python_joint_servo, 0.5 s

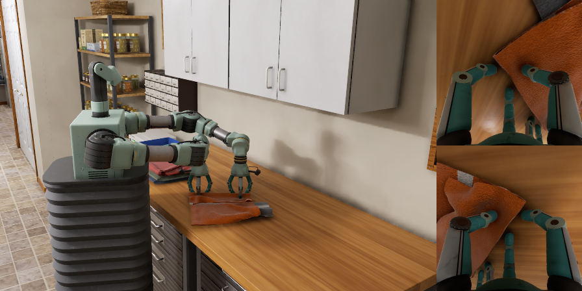R joints 79 -20 -96 64 -132 107 151, 423 190 17, -1 -8 -100, 18 98 -9, 49, tips 0 -32 146, 28 16 147, -28 17 147. L joints 87 23 -106 65 -105 84 -83, 610 159 17, -1 -9 -100, -16 -98 9, 50, tips 0 33 146, 29 -17 147, -29 -17 146. Torso joints 480. Base. Camera 242 -1589 765, 14 95 -28, 99 -15 1
right.servo_j([1.383, -0.348, -1.674, 1.118, -2.308, 1.872, 2.636])
right.gripper.move(0.049)
right.move_thumb(0.000, -0.032, 0.146)
right.move_index(0.028, 0.016, 0.147)
right.move_middle(-0.028, 0.017, 0.147)
left.servo_j([1.525, 0.401, -1.847, 1.130, -1.831, 1.467, -1.451])
left.gripper.move(0.050)
left.move_thumb(0.000, 0.033, 0.146)
left.move_index(0.029, -0.017, 0.147)
left.move_middle(-0.029, -0.017, 0.146)
torso.move(0.480)
base.move(0.000, 0.000, 0.000)

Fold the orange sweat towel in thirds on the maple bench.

right.servo_j([1.389, -0.352, -1.691, 1.113, -2.304, 1.892, 2.634])
right.gripper.move(0.037)
right.move_thumb(0.000, -0.025, 0.147)
right.move_index(0.022, 0.012, 0.147)
right.move_middle(-0.022, 0.013, 0.147)
left.servo_j([1.517, 0.407, -1.832, 1.140, -1.823, 1.453, -1.445])
left.gripper.move(0.039)
left.move_thumb(0.000, 0.027, 0.146)
left.move_index(0.023, -0.013, 0.147)
left.move_middle(-0.024, -0.014, 0.146)
